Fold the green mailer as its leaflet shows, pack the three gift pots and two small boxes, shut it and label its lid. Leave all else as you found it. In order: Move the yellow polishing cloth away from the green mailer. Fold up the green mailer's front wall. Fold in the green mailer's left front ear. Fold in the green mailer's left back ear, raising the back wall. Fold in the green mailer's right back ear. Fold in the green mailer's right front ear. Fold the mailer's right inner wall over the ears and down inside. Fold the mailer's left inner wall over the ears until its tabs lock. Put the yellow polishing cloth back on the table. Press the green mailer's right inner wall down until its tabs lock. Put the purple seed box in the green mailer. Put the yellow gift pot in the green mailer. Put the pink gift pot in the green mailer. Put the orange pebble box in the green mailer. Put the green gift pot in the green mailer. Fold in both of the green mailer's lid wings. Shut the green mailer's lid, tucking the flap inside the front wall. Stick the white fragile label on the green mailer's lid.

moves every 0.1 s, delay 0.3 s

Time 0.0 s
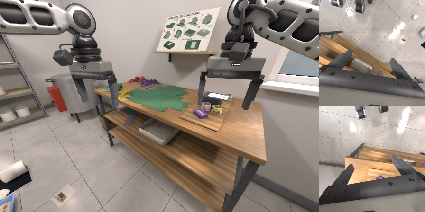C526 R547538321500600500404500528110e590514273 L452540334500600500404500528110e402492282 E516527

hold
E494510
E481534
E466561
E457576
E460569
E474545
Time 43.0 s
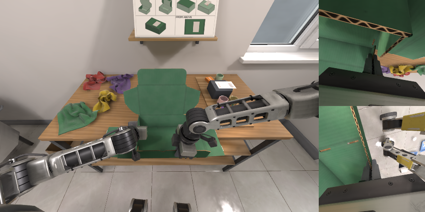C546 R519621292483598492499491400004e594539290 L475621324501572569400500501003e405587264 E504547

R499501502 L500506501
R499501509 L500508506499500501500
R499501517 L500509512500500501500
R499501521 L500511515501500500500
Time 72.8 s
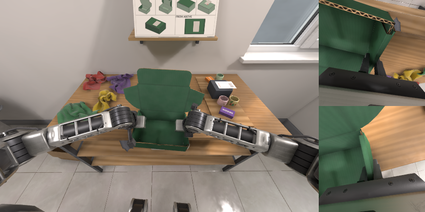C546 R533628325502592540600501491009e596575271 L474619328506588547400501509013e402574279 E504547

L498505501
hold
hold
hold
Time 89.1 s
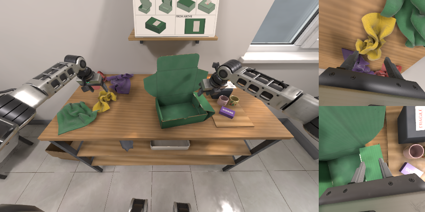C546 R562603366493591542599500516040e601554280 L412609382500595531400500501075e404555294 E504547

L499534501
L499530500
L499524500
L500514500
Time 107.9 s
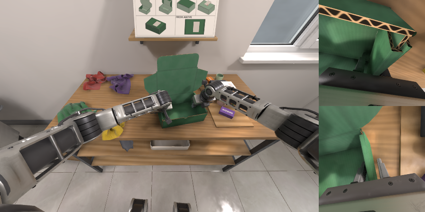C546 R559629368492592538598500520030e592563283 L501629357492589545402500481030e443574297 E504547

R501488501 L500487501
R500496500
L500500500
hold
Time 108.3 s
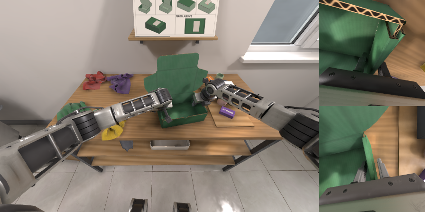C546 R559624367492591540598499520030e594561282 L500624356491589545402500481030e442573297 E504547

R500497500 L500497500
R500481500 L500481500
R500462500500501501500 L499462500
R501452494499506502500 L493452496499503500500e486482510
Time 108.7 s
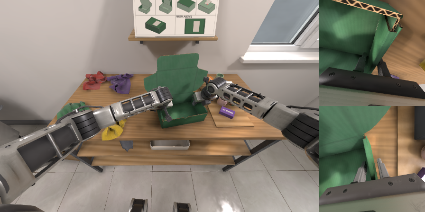C546 R559623367492591540598499520030e595561281 L500623356491589546402499481030e442573297 E504547

R501452485498512503510 L485453490498507500510
R501466472496523505500 L470467480495514500500
R502481460494533507500 L456482470493521500500
R502490454492537509500 L447491465492524500500
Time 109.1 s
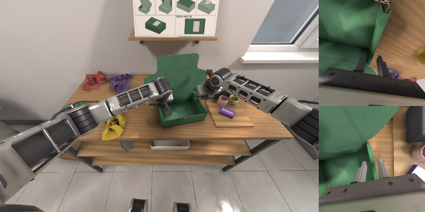C546 R559607365493591540599501514030e600555281 L498607355492589545401500484030e436567300 E504547

R502492453492538509500 L446493464491525500500
R502493453492538509500e513500486 L447493463491525500500
R502493452493539509500 L447493463491525500500
R501493452493539509500 L446493463491525500500
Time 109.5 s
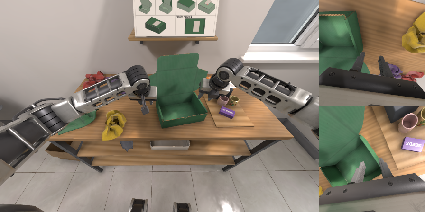C546 R560598349500594534594512467040e607555275 L479599343505593537401500514040e409564292 E504547

R501493452492538509500 L445493463491526500500
R500493453492538509500 L445493462492526500500
R500494456493536509500 L449493464492523500500
R500496471495523505500 L468495478495514500500
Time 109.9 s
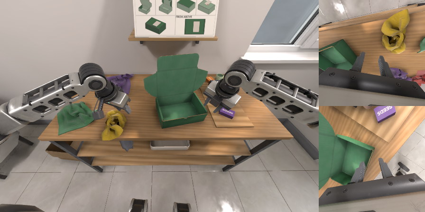C546 R560594326504597522554517417040e612555268 L453595326517597520415504553040e386554275 E504547

R500499489497509502500 L489499492497506500500
hold
L500501501
hold
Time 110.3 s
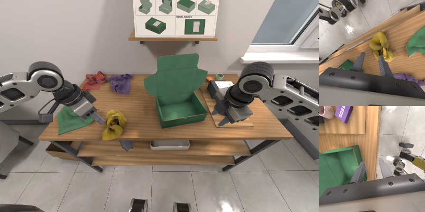C546 R560592314502599516521515403040e615556264 L439593317520597510429508570040e376545262 E504547

hold
E492500
E470499
E438498
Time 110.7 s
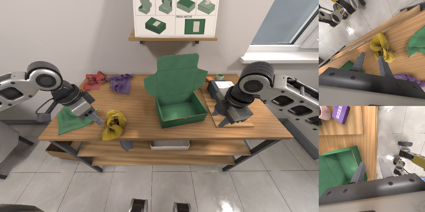C546 R560592314502599515521514403040e614556264 L439593317520598508429509570040e376545262 E504547

E405496
E379495
E366495
E369495
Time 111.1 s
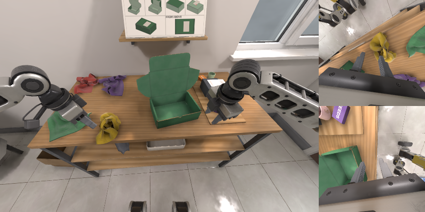C546 R546593322500599515535514407040e608556281 L427593306519598511420509559040e373545243 E495547

E387496
E418497
hold
hold
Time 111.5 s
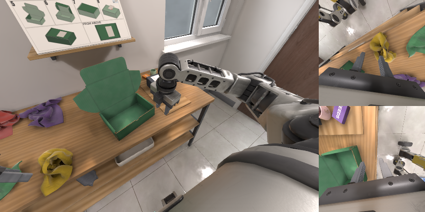C545 R490593332492599512579514440040e564557329 L397594257510598519401509508040e384546174 E464545

hold
hold
hold
hold
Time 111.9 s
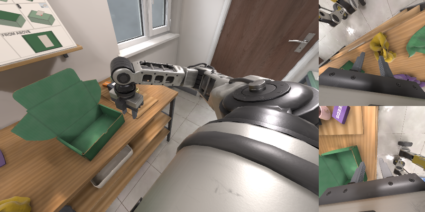C544 R468593328489599510590514458040e541557341 L393594234506598521401509486040e398546151 E451545

hold
B500500499
B500500494
B500500485
B500500476
R501500501 B500500467
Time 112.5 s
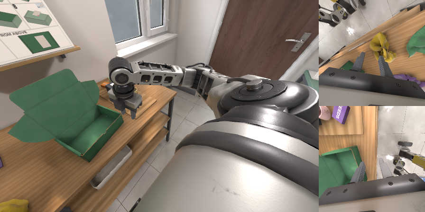C544 R468593328489599510590514458040e541557341 L393594233506598521401509486040e398546150 E451545

B500500459
L500500501 B500500451
B500500444
B500500438
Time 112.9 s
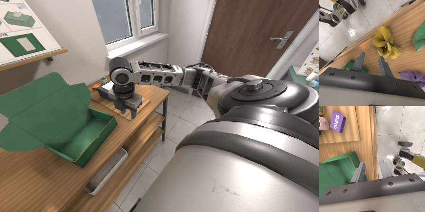C544 R468593328489599510590514458040e541557341 L393594233506598521401509486040e398546150 E451545

R501501500 B500500433
B500500428
B500500423
L501500501 B500500420
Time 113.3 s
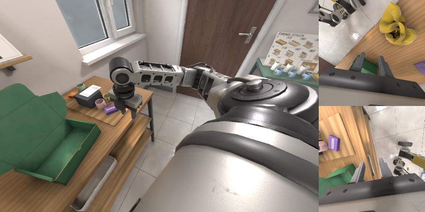C544 R468593328489599510590514458040e541557341 L393594234506598521401509486040e398546151 E451545

B500500418
B500500417
B500500417
L500500500501500500500 B500500418
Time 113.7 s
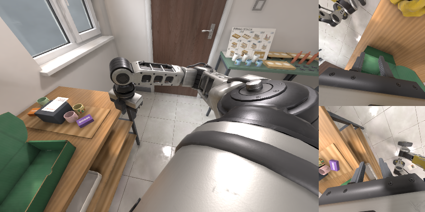C544 R468593328489599510590514458040e538557342 L393594234506598521401509486040e400546147 E451545

B500500419
B500500422
B500500426
B500500431
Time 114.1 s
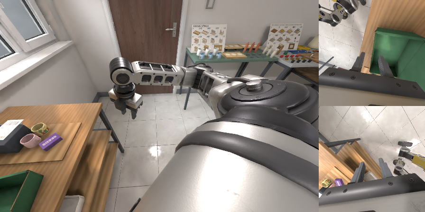C544 R468593328489599510590514458040e542557341 L393594234506598521401509486040e398546150 E451545

B500500436
B500500442
L500500499 B500500449
B500500457
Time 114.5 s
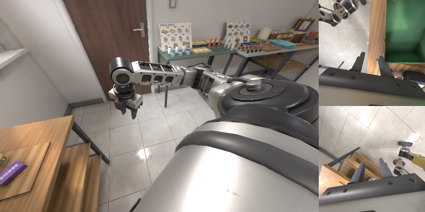C544 R468593328489599510590514458040e542557341 L393594234506598521401509486040e398546150 E451545

B500500465
R499499500 B500500473
L499500499 B500500481
R499500500 B500500490
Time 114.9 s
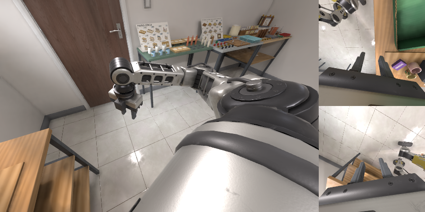C544 R468593328489599510590514458040e540557341 L393594234506598521401509486040e399546149 E451545

R499500499 B504500497
B514500501
B527500501
L499501501 B540500500
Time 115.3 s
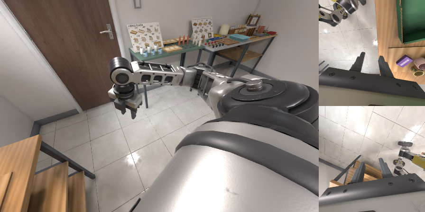C544 R468593328489599510590514458040e541557341 L393594233506597522401509486040e398546150 E451545

B550500500
B558500500
B562500500
B563500500
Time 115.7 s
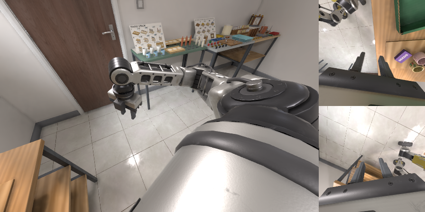C544 R468593328489599510590514458040e541557341 L393594233506597522401509486040e398545150 E451545

B560500500
B554500500
B545500500
B533500500
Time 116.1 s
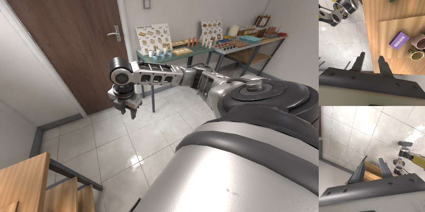C545 R468593327489599510590514458040e541557341 L393594233506597521401509486040e399545150 E451545

B521500500
hold
B500500504
B498500509
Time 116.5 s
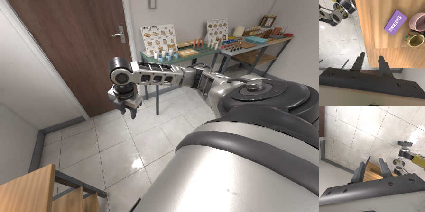C545 R468593327490599510590514458040e541557341 L393594233506598521401509486040e399545150 E451545

B500500515
B501500521
B501500527
R500500500 B500500532
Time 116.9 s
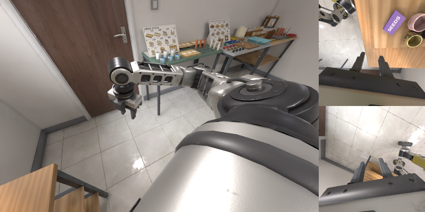C544 R468593328489599510590514458040e541557341 L393594233506597522401509486040e398546150 E451545

L500500499 B500500537
B500500543
B501500548
R499500499 L500500500500499500500 B500500553
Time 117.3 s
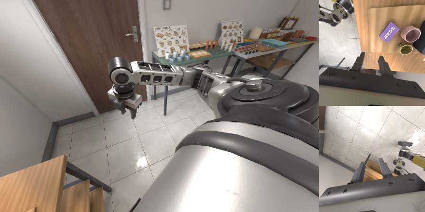C544 R468593328489599510590514458040e543557340 L393594233506597522401509486040e397545151 E451545

B500500558
B500500562
L500500499 B500500566
B500500569
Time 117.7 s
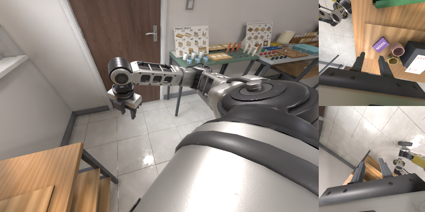C545 R467593327489599510590514458040e540557341 L393594233505597522401509485040e399545149 E451545

B500500573
B500500576
B500500579
B500500581
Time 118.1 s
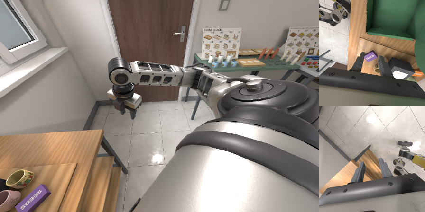C544 R467593327489599510590514458040e540557341 L393594233505597522401509485040e399545149 E451545

B500500583
R500500500500499500500 B500500585
B500500586
B500500587
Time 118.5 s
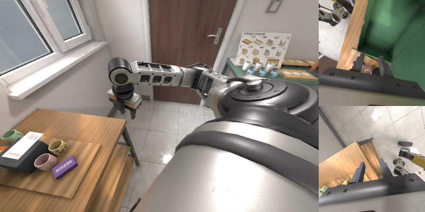C544 R467593327489599510590514458040e540557341 L393594233505597522401509485040e399545149 E451545

B500500587
B500500587
B500500586
B500500585
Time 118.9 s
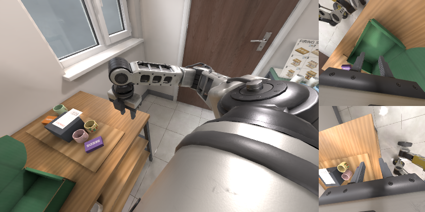C544 R467593327490599510590514459040e540557341 L393594233505597522401509485040e399545149 E451545

B500500584
B500500582
B500500580
B500500577
